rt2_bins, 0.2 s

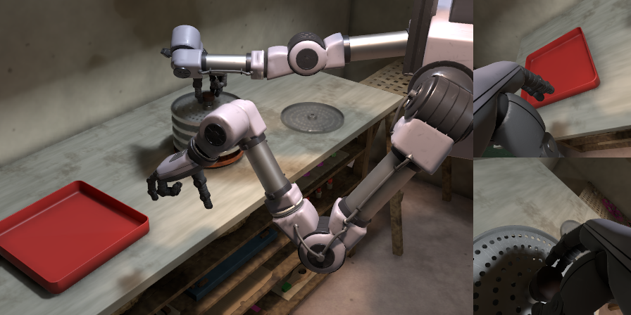R 663 -181 196, 0 0 -100, -24 -97 0, 49, tips 15 15 124, 23 79 126, 5 79 125, -11 40 66, -27 38 60. L 511 314 200, 0 0 -100, -100 0 0, 96, tips 15 12 123, 26 -105 124, 5 -106 125, -11 -40 66, -27 -38 60. Base. Camera 78 1135 866, 30 -80 -52, -94 -35 -1

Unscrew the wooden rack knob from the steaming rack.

0 128 128 128 128 128 129 130 128 129 128 128 126 128 128 126 128 128 128 128 128 128 128 128 128 128 128 128 128 0 128 128 128 128 128 128 128 128 128 128 128 128 128 128 128 128 128 128
